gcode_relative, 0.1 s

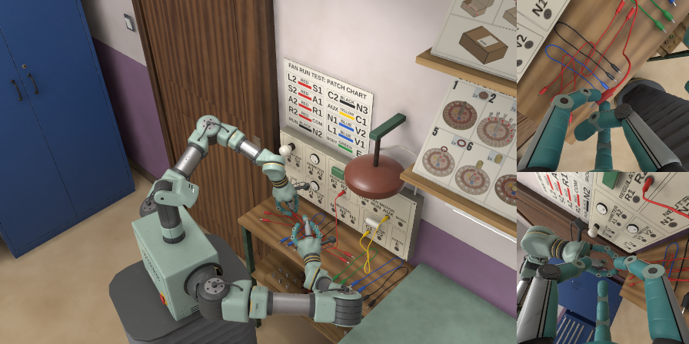R 510 9 218, 44 89 14, 6 13 -99, 39, tips 0 -28 147, 24 14 147, -24 14 146. L 531 122 173, 20 -18 -96, -17 -97 14, 18, tips 0 -28 101, 12 -5 145, -10 -3 145. Base. Camera -242 -1092 1551, 36 69 -63, 85 -51 -7

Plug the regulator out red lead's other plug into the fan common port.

T1 G91 G1 X3.9 Y7.3 Z-4.6 A0.0 B0.0 C0.0 S39.3
T2 G91 G1 X2.2 Y-7.1 Z6.3 A-0.4 B-1.9 C-3.6 S3.0
